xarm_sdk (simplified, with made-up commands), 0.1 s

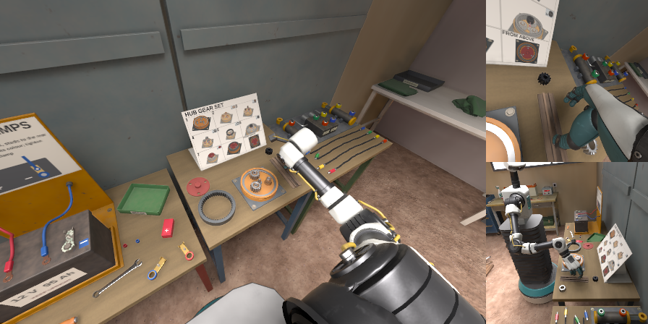R 474 -541 66, 2 3 -100, 70 -71 -1, 67, tips 15 6 124, 24 88 126, 6 87 125, -10 40 66, -21 39 60. Base. Camera 99 -50 648, 57 -39 -72, -53 -85 4
arm.set_servo_cartesian([473.9, -541.1, 66.0, -179.5, -2.2, 44.5])
arm.set_gripper_position(592)
arm.move_thumb(14.9, 5.7, 124.5)
arm.move_index(24.2, 87.8, 125.6)
arm.move_middle(6.0, 87.5, 125.4)
arm.move_ring(-9.8, 40.2, 65.7)
arm.move_little(-21.3, 39.2, 59.7)
base.move(0.0, 0.0, 0.0)

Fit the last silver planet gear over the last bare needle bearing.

arm.set_servo_cartesian([461.0, -558.4, 66.9, -179.6, -1.7, 35.0])
arm.move_thumb(15.0, 5.8, 124.5)
arm.move_middle(6.0, 87.3, 125.3)
arm.move_ring(-9.9, 40.8, 65.2)
arm.move_little(-20.7, 39.1, 59.1)
base.move(0.0, -0.1, 0.0)
